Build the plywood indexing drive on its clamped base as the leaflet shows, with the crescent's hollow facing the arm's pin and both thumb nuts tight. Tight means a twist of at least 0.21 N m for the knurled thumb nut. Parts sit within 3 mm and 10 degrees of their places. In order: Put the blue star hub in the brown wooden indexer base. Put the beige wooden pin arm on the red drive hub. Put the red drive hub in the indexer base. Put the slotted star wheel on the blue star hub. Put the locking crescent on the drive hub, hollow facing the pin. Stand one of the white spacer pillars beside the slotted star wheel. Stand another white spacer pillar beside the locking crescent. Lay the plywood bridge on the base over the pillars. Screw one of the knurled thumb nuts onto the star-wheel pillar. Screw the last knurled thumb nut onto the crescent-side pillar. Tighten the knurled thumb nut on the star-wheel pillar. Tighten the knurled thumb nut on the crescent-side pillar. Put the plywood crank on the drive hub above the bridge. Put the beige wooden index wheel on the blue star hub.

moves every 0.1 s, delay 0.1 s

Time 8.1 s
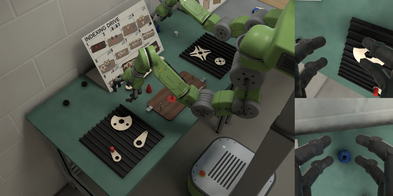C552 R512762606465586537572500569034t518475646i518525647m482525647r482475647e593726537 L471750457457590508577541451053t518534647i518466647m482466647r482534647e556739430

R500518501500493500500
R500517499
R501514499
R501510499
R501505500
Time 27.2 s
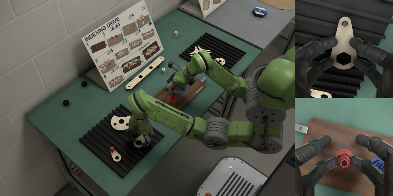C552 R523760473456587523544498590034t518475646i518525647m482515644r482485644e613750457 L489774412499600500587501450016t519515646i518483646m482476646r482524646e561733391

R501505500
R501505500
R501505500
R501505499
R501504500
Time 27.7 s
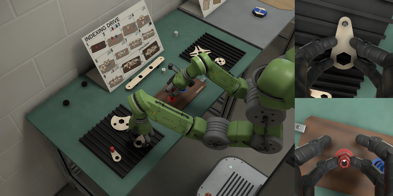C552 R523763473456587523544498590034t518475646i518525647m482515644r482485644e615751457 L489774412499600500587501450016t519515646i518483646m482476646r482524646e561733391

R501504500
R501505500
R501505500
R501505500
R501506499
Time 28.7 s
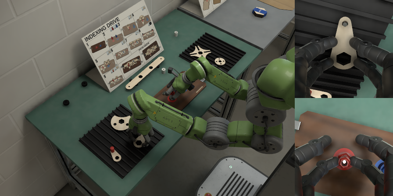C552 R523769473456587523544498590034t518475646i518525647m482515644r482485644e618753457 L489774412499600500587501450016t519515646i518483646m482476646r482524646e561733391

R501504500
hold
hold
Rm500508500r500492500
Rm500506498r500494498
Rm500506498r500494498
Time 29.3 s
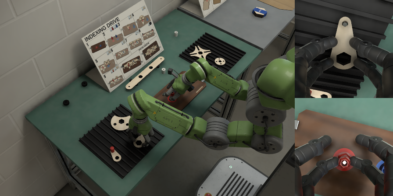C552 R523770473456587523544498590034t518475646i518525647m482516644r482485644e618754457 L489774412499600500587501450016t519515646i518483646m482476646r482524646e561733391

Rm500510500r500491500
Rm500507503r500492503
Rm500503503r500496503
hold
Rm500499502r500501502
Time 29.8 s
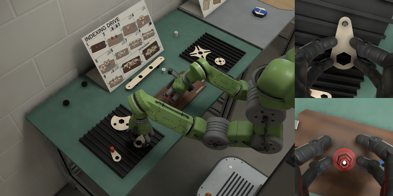C552 R523770473456587523544498590034t518475646i518525647m482527645r482473645e618754457 L489774412499600500587501450016t519515646i518483646m482476646r482524646e561733391

Rm500500501
Rr500500501
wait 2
R501485500t500494500i500506500m500505500r500495500 L502489500
R502470502499502500500t500488500i500512500m500510500r500489500e494497500 L503474501500501499500e499478501
R511465516495510501500t500484500i500516500m500515500r500485500e486493506 L508462509500509500500
R521468532491519502500t500483500i500518500m500518500r500482500 L516460519500519500500t500487495i500520491m500523492r500477492
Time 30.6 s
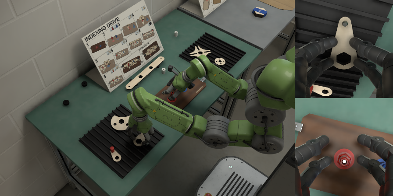C552 R523764473455586523545499590045t518469647i518530647m482530647r482470647e616752458 L489769412500600500586500450016t519515646i518483646m482476646r482524646e560728392

R527477544488526504500t500485500i500517500m500517500r500484500 L522470529500528500500t500486494i500521490m500524491r500476491
R531488550487529504500m500511500 L525484535500533500500t500484493i500524489m500526490r500474490
R532495552486531503500 L526494536500535500500t500482492i500527487m500529488r500471488
R531497552485532502500 L526497536501536500500t500482491i500528486m500531487r500469487
R530498552485532500500 L526499536501536500500
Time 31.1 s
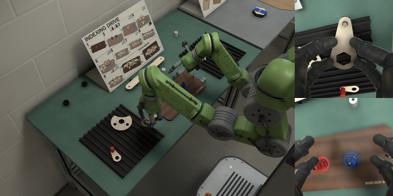C552 R538754496461589524579520558086t518449647i518551647m482551647r482450647e616751467 L500756427499600500550501413016t519515646i518483646m482476646r482524646e565721395

R530499552485532498500 L526500536500536500500
R530500551484531495500 L526500534500535499500
R529502548484530493500 L526500533501533499500
R529502548486531491500 L526501533501534500500
R529503550487532489500 L526503535501535501500
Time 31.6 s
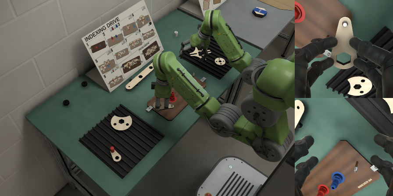C552 R554754523478597514597523497087t518449647i518552647m482551647r482449647e619739480 L514756447499600501485501401016t519515646i518483646m482477647r482524647e569722399

R528506548489530489500 L526505535500533500500
R525510544491525489500e496471529 L525507535500530500500
R520513534495516493500e498484522 L521509529501520500500e502507512
R514515522e502499512 L517510521501509500500e502505508
R508511510e502504504 L510507510t500483492i500526487m500529488r500471488e502503504
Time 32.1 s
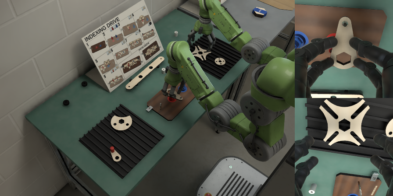C552 R568759547500600499585500448087t518449647i518552647m482551647r482449647e618722494 L527760466499600501435500424016t519515646i518483646m482477647r482524647e570725406

R503503502 L504502502t500487495i500520492m500522492r500478492
R500499499501500500500
hold
hold
hold
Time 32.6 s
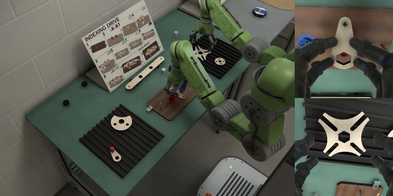C552 R570762550500600500585500447087t518449647i518552647m482551647r482449647e619723495 L530762468499600502433501426016t519515646i518483646m482477647r482524647e571726407

R501499499 L500499499
L500499498
L500499498
hold
hold
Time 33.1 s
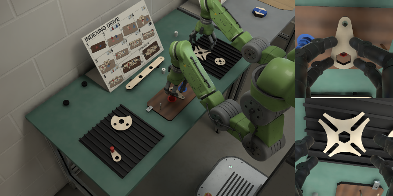C552 R570762550500600500585500447087t518449647i518552647m482551647r482449647e619723495 L530762468499600502433501426016t519515646i518483646m482477647r482524647e571726407

hold
R501501499 L501501499
R501503499 L501504499
R501505499 L501505499e501503500
R501505499e500499499 L501505500e501500499
R501505499 L501505499
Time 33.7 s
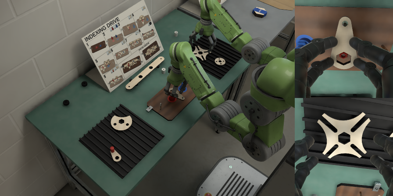C552 R570764550500600500585500447087t518449647i518552647m482551647r482449647e619724495 L530763468499600502433501426016t519515646i518483646m482477647r482524647e571727407

R501505499 L500505499501500501500
R501505499 L500506499
R500504500 L501505499
R500504499 L501505499
R501505499 L501505499
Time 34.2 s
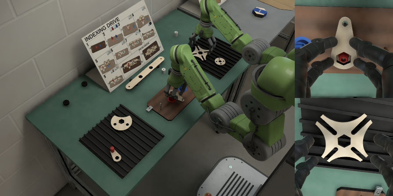C552 R570767550500600500585500447087t518449647i518552647m482551647r482449647e620725495 L530767468498600502433501426016t519515646i518483646m482477647r482524647e572729406

R501505499 L500505499
R501504499 L500505499
R501505499 L500504499
R501505499 L501505499
R500505499 L501505499
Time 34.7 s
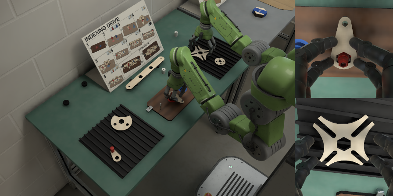C552 R571770550500600500585500447087t518449647i518552647m482551647r482449647e620727494 L529770468499600502433501426016t519515646i518483646m482477647r482524647e572731406

R500505499 L501505499
R501505499 L500505499
R501504499 L500505499
R500504499 L501504500
R500505499 L501505499500499500500
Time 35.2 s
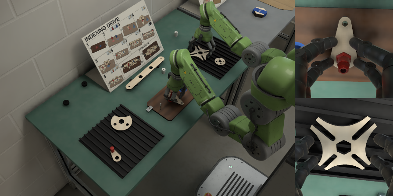C552 R571773550500600500585500447087t518449647i518552647m482551647r482449647e620729494 L530773468499600502433501426016t519515646i518483646m482477647r482524647e572733406

hold
Lt500486494i500521490m500524491r500476491
Lt500484493i500524489m500526490r500473490
L500501499t500482492i500527487m500529488r500471488
Rt500504500i500499500m500499500r500501500 Lt500482491i500528486m500530487r500469487
Rt500510500i500494500m500493500r500507500 Lt500487494i500521490m500524490r500475490
Rt500513500i500489500m500488500r500512500 Lt500502499i500504497m500509497r500491497
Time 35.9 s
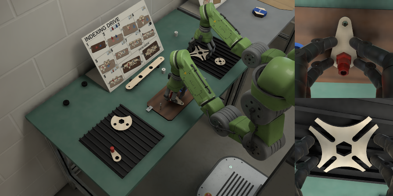C552 R571774550500600500585500447084t518451647i518551647m482551647r482450647e620730494 L530774469498600502434501425016t519515646i518483646m482477647r482524647e572733406

Rt500509500i500489500m500488500r500512500 Lt500514501i500489500m500495500r500505500
R501500499t500493500i500501500m500494500r500506500 Lt500517501i500485500m500492500r500508500
Rt500503500i500487499m500487499r500512499 Lt500517501i500484501m500490500r500509500
R501502499t500506499i500486498m500486498r500514498 Lt500507500i500492500m500492500r500509500
R501503499t500510499i500484498m500485498r500515498 Lt500501500i500498500m500497500r500503500
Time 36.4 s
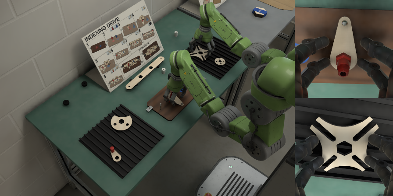C552 R571774550500600500585500447067t518458647i518541647m482541647r482459647e620730494 L530774468499600502434501425047t519533647i518469646m482469646r482531646e572733406

R501504499t500508499i500487498m500484498r500516498 Lm500501500r500499500
R501504499500500499500t500509499i500485498m500483498r500517498 Lm500501500r500498500
Rt500510499i500484498m500481497r500519497
R501505499t500511499i500482498m500480497r500520497
Rt500512498i500481497m500478496r500522496
Rt500513498i500479496m500477496r500523496
Rt500514498i500478496m500475495r500525495
Rt500515498i500476496m500474495r500526495
Rt501516497i500475495m500473494r500527494
Ri500473495m500471494r500529494
Rt501518497i500472494m500470493r500530493
Ri500470493m500468492r500531492 Lt500502500i500498500m500498500r500502500
Rt501520496i500469493m500467492r500533492 L500489500t500507500i500492500m500493500r500508500
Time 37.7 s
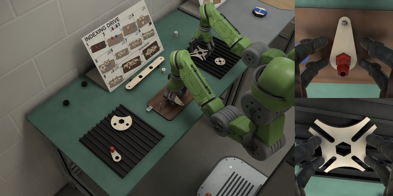C552 R571774550500600500585500447064t518460647i518540647m482540647r482460647e620729494 L530774468498600502434501425047t519532647i518469646m482468646r482532646e572733406

Ri500468492m500466491r500534491 L500474500t500513500i500487500m500487500r500513500
L494463496501493502500t500516500i500483500m500483500r500517500
L487460492503484504500t500517500i500482500m500482500r500518500
L479469488506475506500t500513500i500486500m500486500r500513500
L473482485508468507500m500492500
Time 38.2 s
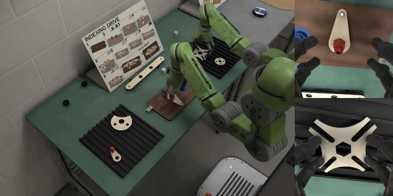C552 R571774550500600500585500447064t518460647i518540647m482540647r482460647e620729494 L527760467495600505443501418083t519550647i518451647m482451647r482549647e571725405

L471491484510465507500r500503500
L471496484511466507500
L471498484512466505500
L471498484512466502500
L470499484511467499500
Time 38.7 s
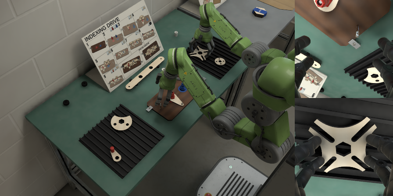C552 R571774550500600500585500447064t518460647i518540647m482540647r482460647e620729494 L510754459478596515502516401098t519557647i518443646m482443647r482557647e572728399

L470499484509467497500
L470499484507467494500
L470500485506467492500
L469501485504466490500
L469502485501466488500
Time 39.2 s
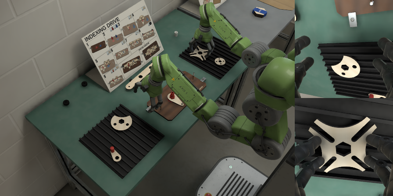C552 R571774550500600500585500447064t518460647i518540647m482540647r482460647e620729494 L493754450477596515562526426098t519557647i518443646m482443647r482557647e565724399

L469502485499466487500e463480512
Re500503499 L468503484498466487500e461478511
L467505484497468489500
L468509484496471491500
L474513486497481494500
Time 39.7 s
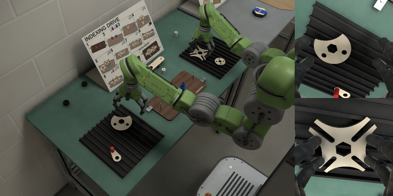C552 R570774550500600500585500447064t518460647i518540647m482540647r482460647e620730494 L476756441495600503598505479098t519557647i518443646m482443647r482557647e546712405

L481514490499492499500
L490510495
L497504498
L501501500500501501500
hold
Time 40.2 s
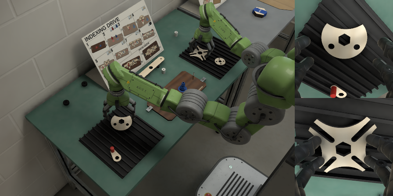C552 R570774550500600500585500447064t518460647i518540647m482540647r482460647e620730494 L467762436500600500600500497098t519557647i518443646m482443647r482557647e537710406

hold
hold
hold
L502499501
hold
L501500501
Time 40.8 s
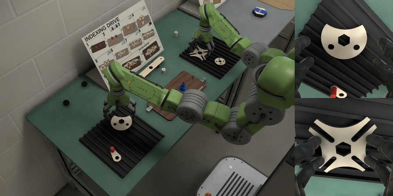C552 R570774550500600500585500447064t518460647i518540647m482540647r482460647e620730494 L467762437500600500600500497098t519557647i518443646m482443647r482557647e537710406

hold
hold
L501506500
L501514499
L501521499
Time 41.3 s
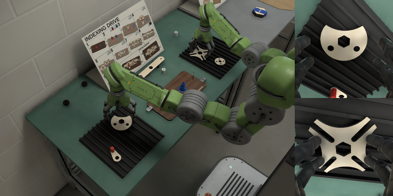C552 R570774550500600500585500447064t518460647i518540647m482540647r482460647e620730494 L467764437500600500600500497098t519557647i518443646m482443647r482557647e537710406

L501523499e500516500
L501519499
L501514500
L501506501
L501502500
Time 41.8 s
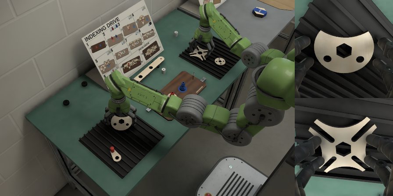C552 R570774550500600500585500447064t518460647i518540647m482540647r482460647e620730494 L467774437500600500600500497098t519557647i518443646m482443647r482557647e538717406

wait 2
Lt500495500i500503500m500502500r500498500
L501499500t500489500i500509500m500508500r500492500
Lt500487500i500513500m500511500r500489500
Li500513500m500511500r500489500
L501500500t500507500i500500501m500499500r500489500
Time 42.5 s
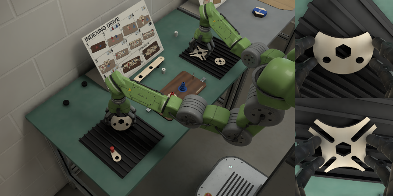C552 R570774550500600500585500447064t518460647i518540647m482540647r482460647e620730494 L467774436500600500600500497080t519547647i518451646m482450647r482549647e538717405

Lt500501500i500507500m500508500r500492500
L501503499t500498500i500510500m500510500r500491500
L501504499t500492499i500513499m500513499r500490499
Lt500492500i500514499m500513499r500488499
Lt500494500i500515499m500514499r500486499
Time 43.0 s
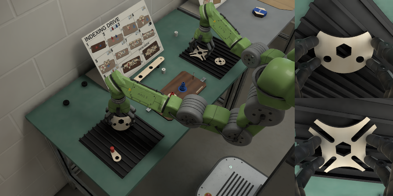C552 R570774550500600500585500447064t518460647i518540647m482540647r482460647e620730494 L467774436499600500600501497073t519545646i518456647m482456647r482545646e538717405

Lt500495500i500516499m500514499r500484499
R501500500500500500500 L501500500500500500500t500495500i500517499m500516499r500482499
Lt500494499i500518497m500517498r500480498
Lt500492499i500519497m500518498r500478498
R501500499 Lt500491499i500520497m500519497r500477497
Lt500490499i500522497m500521497r500475497
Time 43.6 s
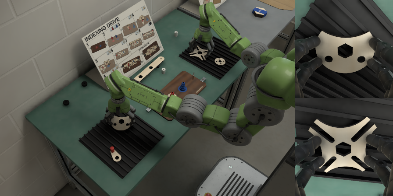C552 R570774550500600500585500447064t518460647i518540647m482540647r482460647e620730494 L467774437499600500600501497069t519543647i518458647m482457647r482546647e538717405

Lt500489499i500523496m500522496r500474496
L501502499t500488499i500525496m500523496r500472496
L502505499t500487499i500526495m500525496r500471496
L503506499t500486498i500527494m500526495r500469495
Lt500485498i500529494m500528495r500468495
L502505499t500484498i500530493m500529494r500466494
Lt500483498i500532493m500531494r500465494
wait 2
L502491499
L503475500500502499500
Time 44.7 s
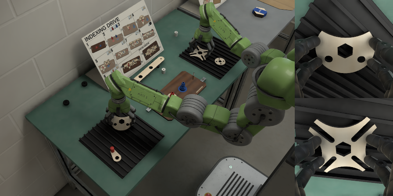C552 R571774550500600500585500447064t518460647i518540647m482540647r482460647e620730494 L467774437499600500600501497069t519543647i518458647m482457647r482546647e538717405

L510461505501511500500
L521459511500523500500
L531470517500535500500
L537484521500543500500
L539493522500547499500
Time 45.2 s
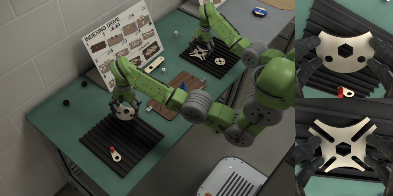C552 R570774550500600500585500447064t518460647i518540647m482540647r482460647e620730494 L475758441499600501594501465069t519543647i518458647m482458647r482547647e543711406

Re499499501 L539496523500547499500e519510506
Re499498501 L539498523500547499500e518512506
L539499522500547499500
L540500522500547499500
L540501523500547500500
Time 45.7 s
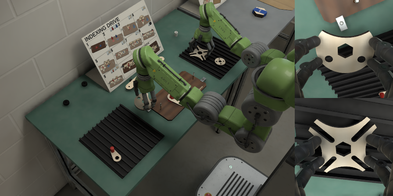C552 R570774550500600500585500447064t518460647i518540647m482540647r482460647e620730494 L496756453500600501533501406069t519543647i518458647m482458647r482547647e555716408

L540503523500547500500
L540504523500547499500
L539505522500543499500
L537507521500537500500
L531509517500523500500e511505503
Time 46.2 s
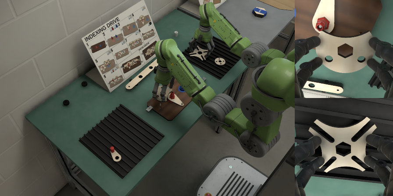C552 R570774550500600500585500447064t518460647i518540647m482540647r482460647e620730494 L517757465500600501449501414069t519543647i518458647m482458647r482547647e565721410

L522510512500509499500
L512506506
hold
L500500499501500500500
hold
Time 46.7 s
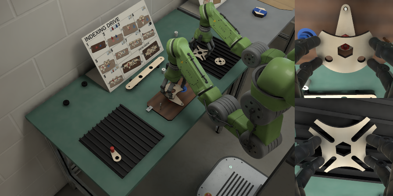C552 R570774550500600500585500447064t518460647i518540647m482540647r482460647e620729494 L527761471500600501432501427069t519543647i518458647m482458647r482547647e569723410

hold
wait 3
L500499498
hold
hold
hold
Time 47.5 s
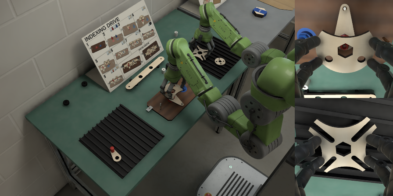C552 R570774550500600500585500447064t518460647i518540647m482540647r482460647e620729494 L527761471500600501432501427069t519543647i518458647m482458647r482547647e569723410

L501501500
L501503500
L501504499
L501505499500500501500
L501505500
L501505500e501500500
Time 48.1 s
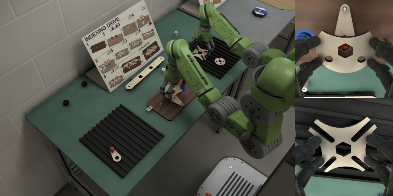C552 R570774550500600500585500447064t518460647i518540647m482540647r482460647e620729494 L527763471500600501432501427069t519543647i518458647m482458647r482547647e569725410

Re499503501 L501505499e501498499
L501505499
L501505499
L500504499
L501505499
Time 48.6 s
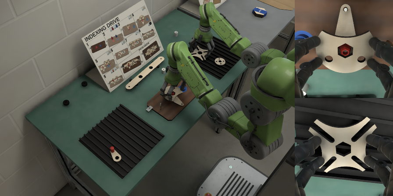C552 R570774550500600500585500447064t518460647i518540647m482540647r482460647e620730494 L527766471500600501432501427069t519543647i518458647m482458647r482547647e569725409

L501505499
L501505499
L500505499
L500505499
L500505499
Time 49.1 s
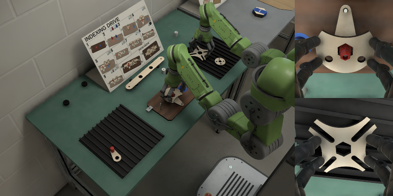C552 R570774550500600500585500447064t518460647i518540647m482540647r482460647e620730494 L527769471500600501432501427069t519543647i518458647m482458647r482547647e570727409

L501505499
L501505499
L501504499500499500500
hold
hold
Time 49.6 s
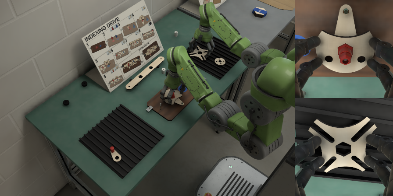C552 R570774550500600500585500447064t518460647i518540647m482540647r482460647e620730494 L527772471500600501432501427069t519543647i518458647m482458647r482547647e570729409

Lt499485498i500528494m500527494r500468494
Lt499495500i500513499m500512499r500483499
Lt500506500i500495500m500495500r500501500
Lt500510500i500488500m500489500r500507500
Lt500512500i500486500m500487500r500508500
Lt500509499i500488499r500509499
Lt500502500i500497500m500497500r500503500
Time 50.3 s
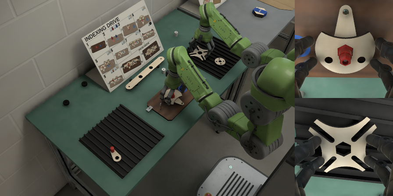C552 R570774550500600500585500447064t518460647i518540647m482540647r482460647e620730494 L527772471500600501432501426091t519554647i518447647m482447647r482553647e570729409

hold
Lt500498500i500502500r500499500
hold
Lr500499500
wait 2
R500486499 L500484500t500495500i500506500m500504499r500495500
R500471498 L500469499500498500500t500490500i500511500m500510499r500489500
R496460489500501500500 L497460497501487501500t500489500i500512500m500511500r500488500
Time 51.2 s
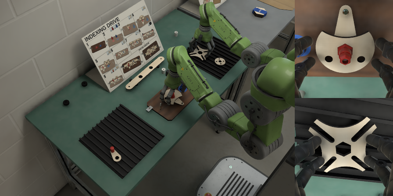C552 R570772550500600500585500447064t518460647i518540647m482540647r482460647e620729494 L527770471500600501432501426089t519552646i518448647m482447647r482553647e570727409

R492459478500502500500e496485498 L493460494502475502500t500492500i500512500m500512500r500488500e497481501
R485468464500503500500 L489470492504463503500t500495500i500512500m500512500r500488500e497493499
R479483454500504500500 L486485491505456504500t500496500i500512500m500512500r500488500
R477492449500504499500 L485493490506453503500t500494500i500512500m500512500r500488500e500505495
R477497447499505500500 L486497490507452503500t500489500i500505500m500511500r500494500e499511496
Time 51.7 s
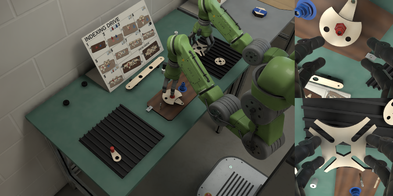C552 R564755537499600501583501444064t518460647i518540647m482540647r482460647e618721488 L522753469493600505479503402058t519540646i518466647m482464646r482534647e569720408

R477498448499505500500 L485498491508452503500t500488500i500505500m500505500r500495500e500509494
R477500448499504500500 L485498491509453502500t500493500i500501500r500499500e500508494
R477502448499504500500 L485498490511453501500t500497499i500511498m500509498r500489498e500508494
R478504449499505500500e495500491 L484498489512453501500t500499500i500502500m500502500r500498500e501506493
R480505453499504500500e496498491 L483497489512453501500t500496500i500505499m500505499r500495499e501506494
